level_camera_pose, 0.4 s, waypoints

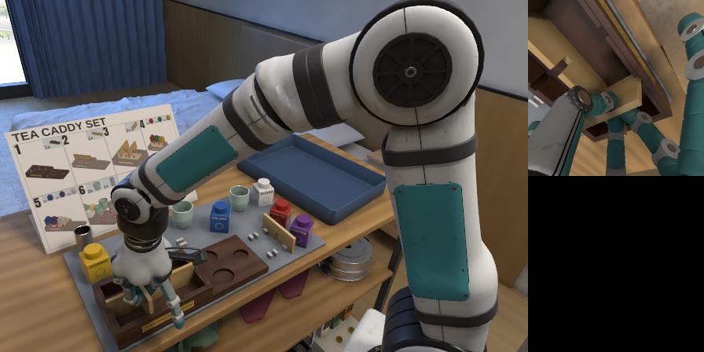R -186 561 482, -12 99 12, -78 -2 -62, 3, tips 0 -10 146, 89 -29 145, 5 8 146, -6 8 146, -89 -29 145. Camera 651, 4 51 86, 100 -8 0
R453640371488599512422498438003t500500500i500500500m500500500r500500500l500500500

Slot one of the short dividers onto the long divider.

R453646371489599512422498438021t500529477m483475477r515481483l499500500
